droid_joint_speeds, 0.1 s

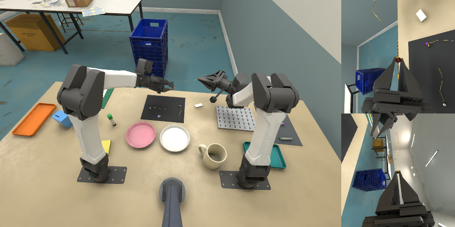R joints 1 31 124 -77 34 93, 502 -129 166, 53 84 12, -17 -3 98, 6. L joints 21 21 106 6 67 91, 492 18 112, 50 -61 -62, -63 23 -74, 14. Camera -86 3 638, 61 2 -80, 4 -100 0

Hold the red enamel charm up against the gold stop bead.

[0.01, 0.00, 0.00, 0.00, 0.00, 0.00, 0.96, 0.00, -0.37, 0.81, -1.43, -0.50, -0.33, 0.82]
